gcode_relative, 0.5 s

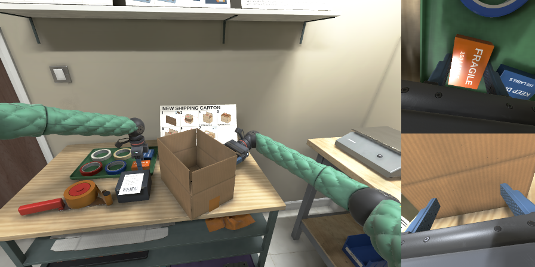R 862 -81 97, -56 80 -20, 82 57 0, 108. L 922 317 19, 0 0 -100, 99 15 0, 54. Base. Camera 158 2 572, 90 1 -44, 2 -100 0

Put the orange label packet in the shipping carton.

T1 G91 G1 X0.1 Y0.4 Z-0.1
T2 G91 G1 X-7.1 Y-7.3 Z70.6 A0.0 B0.0 C0.0 S51.5
